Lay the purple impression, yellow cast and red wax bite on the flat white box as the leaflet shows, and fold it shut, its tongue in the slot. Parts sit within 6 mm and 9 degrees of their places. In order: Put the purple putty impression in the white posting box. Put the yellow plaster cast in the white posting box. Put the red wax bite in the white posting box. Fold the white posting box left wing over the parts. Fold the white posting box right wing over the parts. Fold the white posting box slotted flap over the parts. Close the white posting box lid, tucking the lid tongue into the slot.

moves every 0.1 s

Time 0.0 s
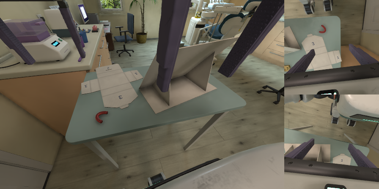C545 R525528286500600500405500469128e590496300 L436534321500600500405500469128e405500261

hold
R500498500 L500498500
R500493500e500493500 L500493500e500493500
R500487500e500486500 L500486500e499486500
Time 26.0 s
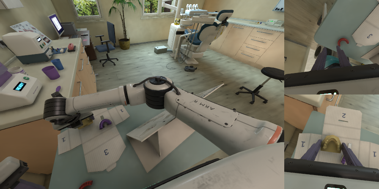C545 R422619316475590536583500556075e513552303 L431610240543588482539500592036e369539186

R506500499500502500500 L498500496500498500500 B505500514
R507501499 L498500495 B506500517
R508500499500502500500 L499500496500499500500 B506500517
R509500500 B506500514
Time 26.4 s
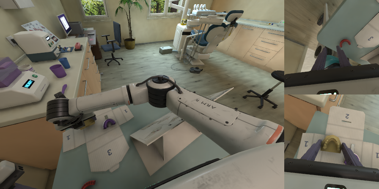C545 R425619316476590537584500554075e515552304 L430609239544588483537500593036e371540183

R509500503500502499500 L500500501 B504500510
R508499505500502499500 L501500503500501500500
R507499505500502500500 L501500504500502500500
R507500504500502501500 L502500504
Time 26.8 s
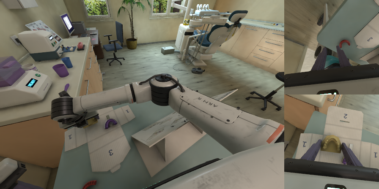C545 R429619318477590538586500552075e517552307 L431610240544588482539500592036e370540184

R505500503
L501500502500501500500
R500499500
L500500500
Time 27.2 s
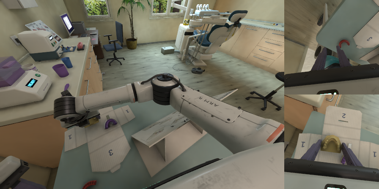C545 R430619318477590538586500551075e518552307 L431610241543588481540500592036e369539186

hold
R500500500
hold
hold
Re498489501
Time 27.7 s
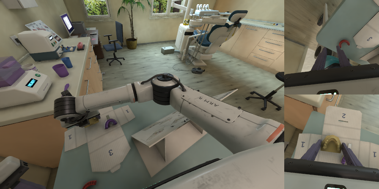C545 R430619318477590538586500551075e518552307 L431610241543588481540500592036e369539186

Re497476502
Re496470501
R500499499e495469499
Re493471496 Le500501500
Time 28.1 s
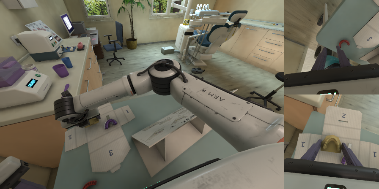C545 R430619318477590538586500551075e516541307 L431610241543588481540500592036e369539186

Re494478496
hold
hold
hold
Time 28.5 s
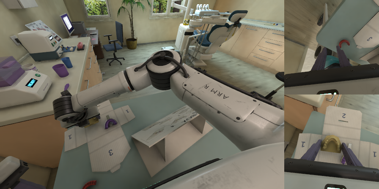C545 R429619318477590538586500551075e515535306 L431609241543588481540500592036e369539186

R501508500
R501515500
R500515500
R499511500
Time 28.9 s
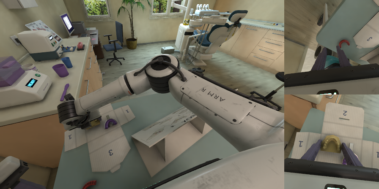C545 R430624318477590538586500551075e514538306 L431609241543588481540500592036e370539186

R500510500
R500509500500500500514
R500505500500500500513
hold
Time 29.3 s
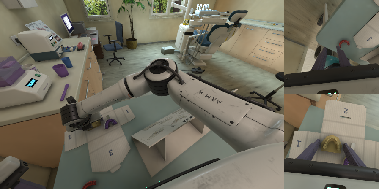C545 R430627318478590538586500551089e514540306 L431609241543588481540500592036e370539186

R500500500
hold
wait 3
R500491500 L509505504500502500500
R500482500500499500500 L518510509500503500500
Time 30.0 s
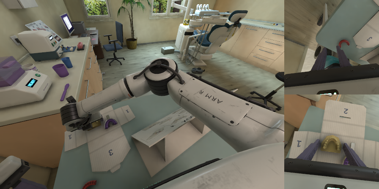C545 R430626318477590538586500551088e514539306 L432610241543588481541500591036e369538189

R502475500500497499500 L522512510500503500500
R504473501501494497532 L522511510500503500500
R509477501502484492500 L522511510500504500500
R515484501502473487500 L521511510501503500500
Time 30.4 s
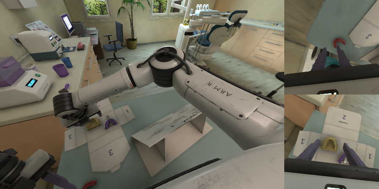C545 R432615319478590537579494561088e517532308 L442615246542588478546501589036e367534206

R520489502503465485500 L513507506
R523492502503460484500
R524495502503458484500 L500499500500500500500
R524498503502457485500
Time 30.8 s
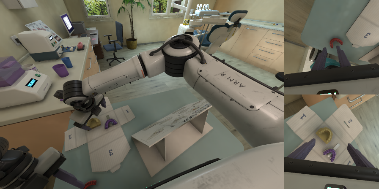C545 R441611319481594529529477593120e525527312 L445617247541588478547500588036e367534211

R525500503502457486500
R525500502502457486500
R525501502501456487500
R526501503501456488500e519496506
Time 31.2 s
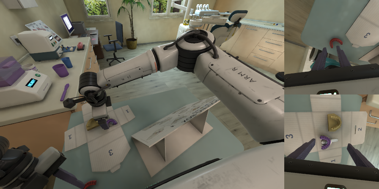C545 R452612321484597520462475589120e535526316 L445617247541588478547500588036e367534211

R526501502501456489500
R525500502500456490500
R525501502499456490500
R525502503499456491500
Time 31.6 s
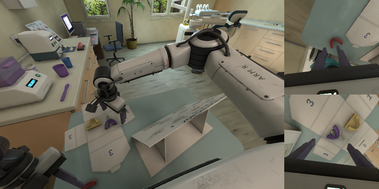C545 R463612322489599511412485546120e543526318 L445617247541588478547500588036e367534211

R525504502499455492500
R524505502499455493500
R523509502498455494500
R521512502497456495500
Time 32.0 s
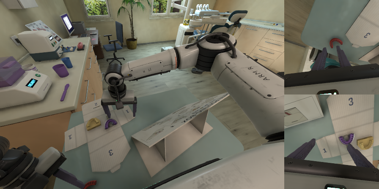C545 R474615323494600504402495480120e551529320 L445617247541588478547500588036e367534211

R518511502497462497500
R514508501497471498500
R508504501499484499500
R502501500500495499500
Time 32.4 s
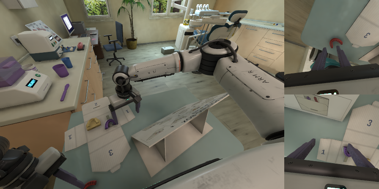C545 R480618323497600498419496441120e554532320 L445617247541588478547500588036e367534211

R500500500
hold
L501502500
L504510498
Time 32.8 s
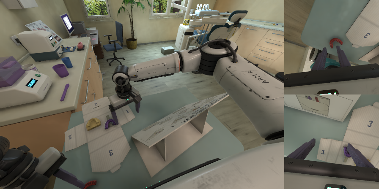C545 R480618323497600498420497441120e554532320 L446618247541588478547500588036e367534212

L507518495e500511506
Re499495499 L508520495e499512507
L507517496e501507509
L507515497
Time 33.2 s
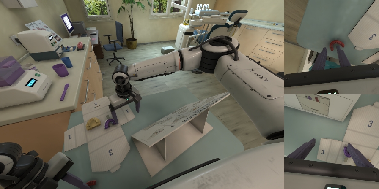C545 R480618323498600498420497441120e554530320 L449625245541588477547500588036e368537215

L506513497
L504508498
hold
L500500500
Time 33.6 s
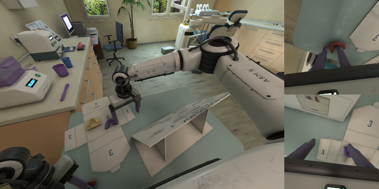C545 R480618323498600498420497441120e554530320 L451629244541588478547500588036e368539218

hold
L500500500500500500475
hold
hold
hold
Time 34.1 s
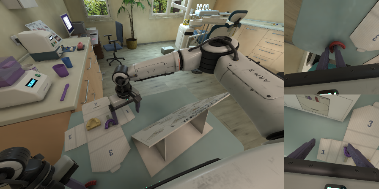C545 R480618323498600498420497441120e554530320 L451629244541588478547500588014e368539218

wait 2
L500500500500500500497
L500499500
L500496500
L500490500
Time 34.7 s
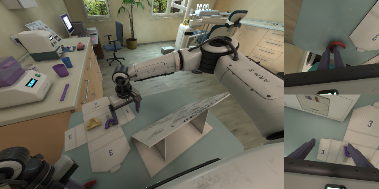C545 R480618323498600498420497441120e554530320 L451628244541588478547500588014e368539217

L499484501
L499479505500502500500
L496477512501506501500
L491483529501513502500
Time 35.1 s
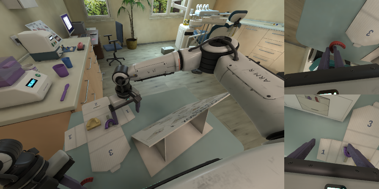C545 R480618323498600498420497441120e554530320 L450620247540589477550500586014e368536217

L487491545501520502500e512487549
L486496553501523501500e518490555
L485498554501524501500e522495553
L485500553500523501500e525500550
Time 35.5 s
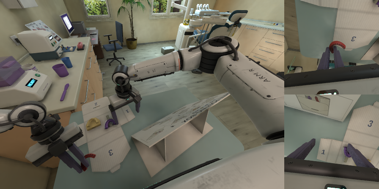C545 R480618323498600498420497441120e554530320 L443617268529590467576500566014e375532239

L484501554500523500500e529502548
L484503554500524500500
R500500500 L484504553499523500500
L487505544499519499500
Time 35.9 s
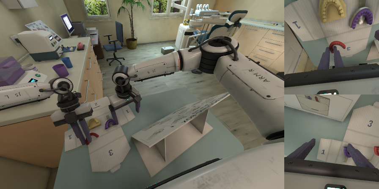C545 R480618323498600498420497441120e554530320 L437618292516589457593500536014e389534259

L490506533499515499500
L493505518500509500500
hold
L498501500
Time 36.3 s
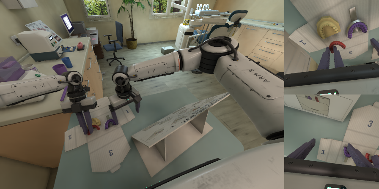C545 R480618323498600498420497441120e553530320 L434619301511588454598499521014e397537267

hold
hold
hold
L499509500500501500500
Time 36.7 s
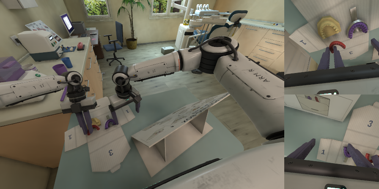C545 R480618323498600498420497441120e554531320 L434619301510588454598500522014e397537266

L498516500500503500500
L499517500
L500513500
L500511499
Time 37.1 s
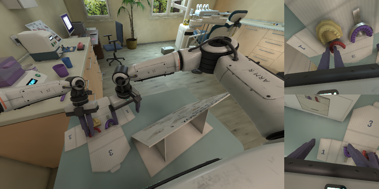C545 R480618323498600498420497441120e554531320 L433626300509588454598500519014e398540267

L499509500500500500511
hold
L500502500
hold
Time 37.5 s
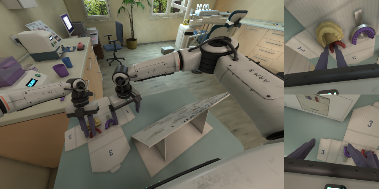C545 R480618323498600498420497441120e554531320 L433628300509588454598500519025e398542268

hold
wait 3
L500493500
L500485500
L499477500
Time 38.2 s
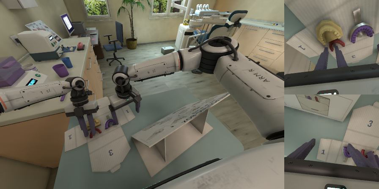C545 R480618323498600498420497441120e554531320 L433625300509588454598500519025e398540267

L496475500502499501475
L482479498506496503500
L467486496511494505500
L455493495515491506500
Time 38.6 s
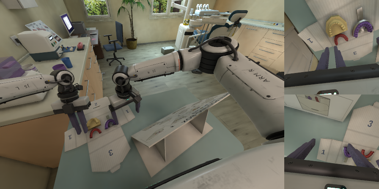C545 R480618323497600498420497441120e554531320 L425616300507593463597502524008e389533260

L449499494517490506500e463485452
L447502494517489506500
L449503494517489506500
L457506495515491504500
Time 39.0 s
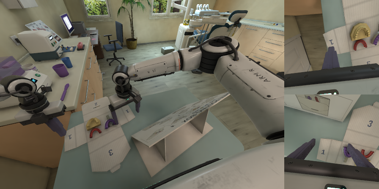C545 R480618323497600498420497441120e554530320 L403616297502599489592502540000e375529237

L467508496511493503500
L482506498506496502500
hold
hold
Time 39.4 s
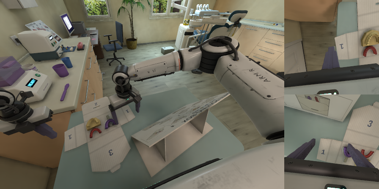C545 R480618323497600498420497441120e554530320 L394619296500600500589500546000e371530227

L500500500
R500503500 L500503500
R499516499 L500516501500504500500
R498530498 L500529502500507500500
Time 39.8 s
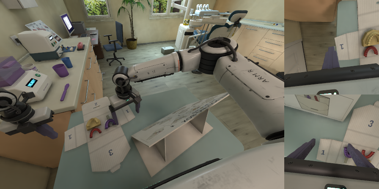C545 R479621323497600498420497441120e553532320 L394621296500600500590500544000e371531229

R498530498 L500529502500507500500
R498520499 L501520501500505500500
R497510498 L503510502500503500500
R495503497 L504503503
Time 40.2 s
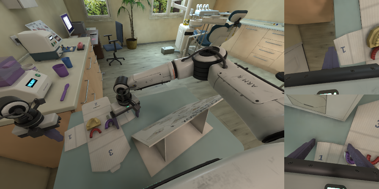C545 R479630323498600499419498441121e551537320 L395631297500600499593500537000e372535232

R493502495 L504500503
R493501495 L503500502
R494501496
R496500497
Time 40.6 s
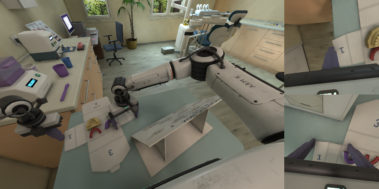C545 R477630322498600499419498441121e549537320 L396631298500600499593501537000e372535233

R496499498502499503500
R497499498505499505500
R497497498509499508500
R496495497513499510500
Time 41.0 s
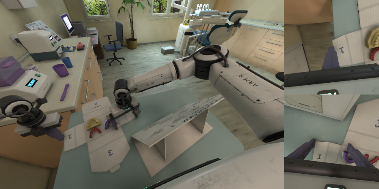C545 R477629322493600507419498441121e552535320 L396631298499600499593501537000e372535233

R496493496515499510500
R495491495514499510500
R492488495510499507500
R490487495505499504500
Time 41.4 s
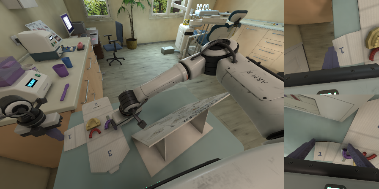C545 R476626321482595526419501441121e555532320 L395631297499600499593501537000e372535233

R488487494502498502500
R486489493501497500500
R486493491501496498500
R485497490502494497500
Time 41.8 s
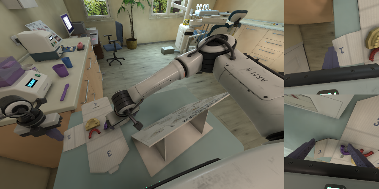C545 R473622319484594530420505440121e550529320 L395631297499600499593502537000e372535233

R487501491504495496500
R490504493505497495500
R493508496505499494500
R495512498504500494500
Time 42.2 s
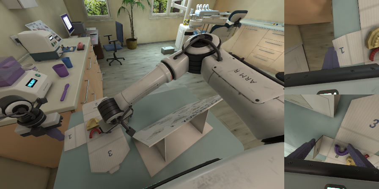C545 R470623316491593537423517438121e539529317 L396631298499600499593501537000e372535233

R497512499503500496500
R499509500
R500508500500500500500
hold
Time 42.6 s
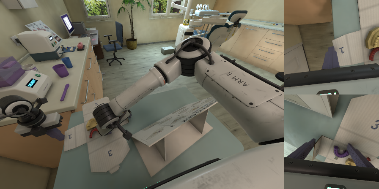C544 R469625316493592539423521439120e535530317 L396631298499600500593501537000e372535233

hold
L504499502
L505498503501500500500
L506498503503498501500e500494499
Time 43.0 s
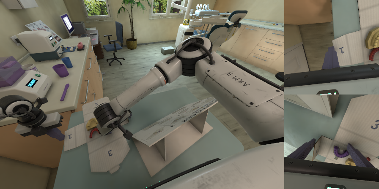C544 R469625317493592539423520439120e536530317 L396630298498600500593502537000e372535233

L506498503506495501500
L506497503511494504500
L507495503514495505500
L509491504511498503500
